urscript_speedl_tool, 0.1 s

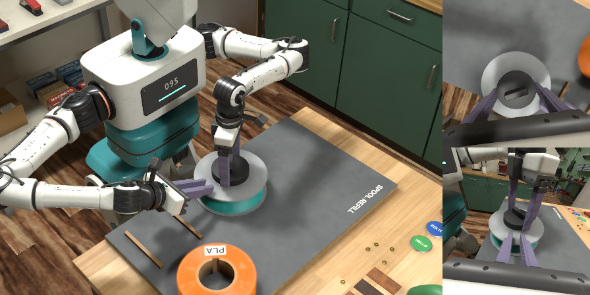R -65 1106 1047, 66 47 59, 67 -1 -74, 20. L 1 1101 1110, 0 100 0, -26 0 -96, 100. Base. Camera 1203, -1 68 73, 100 2 0

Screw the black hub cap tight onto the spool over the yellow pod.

speedl(in_tool([0.000, 0.000, 0.000, 0.00, 0.00, 0.00]), a=5) # right
rq_move(215) # right
speedl(in_tool([0.000, 0.006, 0.001, 0.04, -0.01, 2.08]), a=5) # left
rq_move(76) # left
set_base([0.000, 0.000, 0.00])
